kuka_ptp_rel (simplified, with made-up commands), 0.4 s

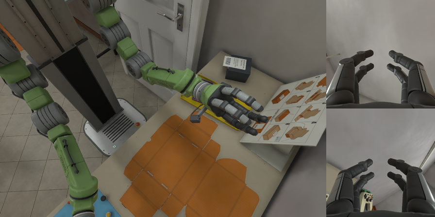R joints 11 -5 60 40 53 23 -44, 736 -406 1064, 84 -47 27, -41 -24 88, 33, tips 18 -25 147, 18 24 146, -18 24 146, -18 -24 147. L joints -4 14 35 72 69 -12 -82, 773 106 1229, 87 -23 44, 49 29 -82, 34, tips 18 26 147, 18 -24 147, -18 -24 147, -18 24 147. Torso joints 654. Base. Camera 753 -142 1578, -36 34 -87, 73 68 -4

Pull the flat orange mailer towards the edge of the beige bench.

R: PTP_REL {A1 -1.61, A2 6.45, A3 -12.28, A4 8.94, A5 -13.13, A6 -21.04, A7 1.84}
R: GRIP(34.0)
L: PTP_REL {A1 2.17, A2 -1.88, A3 1.81, A4 -3.35, A5 -8.99, A6 -18.62, A7 0.68}
L: GRIP(34.1)
